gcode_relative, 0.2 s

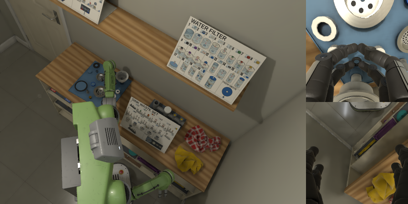R 361 -140 191, 0 0 -100, 0 100 0, 126, tips 18 -74 147, 18 74 147, -18 74 147, -18 -74 147. L 144 735 92, 0 1 -100, -43 90 1, 0, tips 19 7 146, 18 -5 146, -18 -12 148, -18 11 148. Base. Camera 90 -315 1775, 19 43 -88, 97 -20 12

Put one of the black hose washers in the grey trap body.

T2 G91 G1 X21.8 Y-16.5 Z35.1 A-0.2 B0.4 C-11.2 S0.0
